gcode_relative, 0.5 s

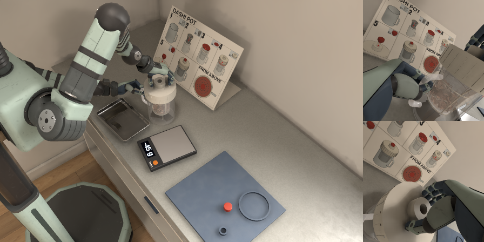R 513 -147 203, 1 0 -100, 88 -47 1, 60, tips 11 4 104, 17 78 104, 3 74 105, -10 70 102. L 492 -71 103, 14 -98 -17, -99 -14 0, 0, tips 13 -38 103, 18 -41 105, 5 -38 101, -10 -44 100. Base. Camera -142 -815 1130, 47 40 -78, 65 -76 0

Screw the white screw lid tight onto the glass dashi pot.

T1 G91 G1 X-0.1 Y-0.4 Z0.0 A0.0 B0.0 C0.0 S58.7
T1 M100 (thumb) 0.3 -1.4 -0.3
T1 M100 (index) 1.5 -7.7 3.9
T1 M100 (middle) 0.0 -2.5 1.5
T1 M100 (ring) 0.5 4.2 0.1
T2 G91 G1 X-0.1 Y-0.4 Z0.0
